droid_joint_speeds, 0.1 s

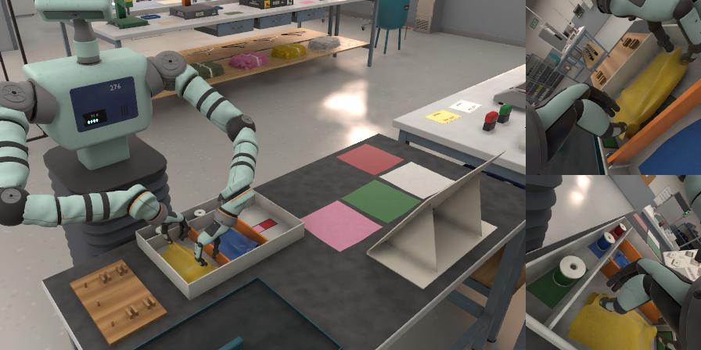R joints 58 33 -79 101 80 -49 0, 351 33 47, 0 0 -100, 1 100 0, 21, tips 12 23 104, 18 56 105, 4 56 105. L joints 56 31 -59 70 111 -67 -39, 497 52 56, 0 -1 -100, 1 100 -1, 21, tips 13 -23 104, 18 -56 105, 3 -56 105. Torso joints 316. Base. Camera 1310 -441 856, -66 56 -50, 65 76 0

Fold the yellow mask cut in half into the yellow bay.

[0.13, -0.03, 0.01, 0.08, -0.05, -0.15, 0.24, 0.74, 0.000, 0.000, 0.000, 0.000, 0.000, 0.000, 0.000, 0.000, 0.000, 0.08, 0.06, -0.03, 0.08, 0.07, -0.12, 0.17, 0.74, 0.000, 0.000, 0.000, 0.000, 0.000, 0.000, 0.000, 0.000, 0.000, 0.000, 0.000, 0.000, 0.00]
